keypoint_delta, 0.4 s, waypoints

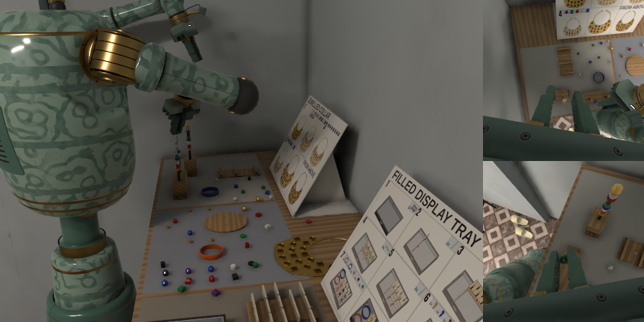R -228 392 1488, -32 87 39, 77 0 64, 13. L -160 183 1644, 38 92 -10, -24 0 -97, 26. Base. Camera 591, -1 32 95, 100 4 0

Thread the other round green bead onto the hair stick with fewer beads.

R500514500503500503496500497 L500500500 B500500500
